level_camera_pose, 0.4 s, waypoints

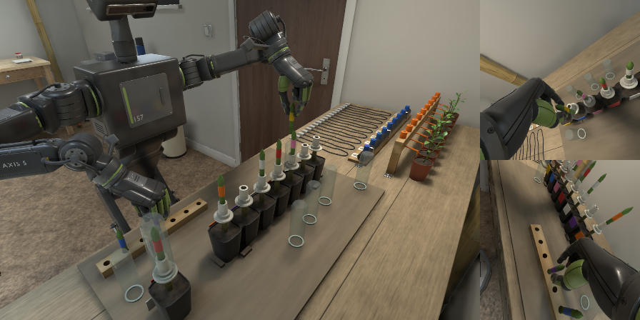R -221 442 484, 0 100 0, 100 0 5, 13, tips 15 27 125, 15 67 126, 6 43 74, -10 40 66, -22 39 60. L 134 255 677, 0 100 1, -80 -1 61, 2, tips 15 -34 124, 16 -58 125, 7 -44 66, -10 -41 59, -21 -41 54. Base. Camera 520, -2 51 86, 100 3 0
R445610371500600500600500505013t500500500i500500500m500500500r500500500l500500500 L533564419500600501420499561002t500500500i500500500m500500500r500500500l500500500 B500500500

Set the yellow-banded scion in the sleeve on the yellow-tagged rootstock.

Ri499500500l501501499 L552565428500600501413500549000t501493498i501506498
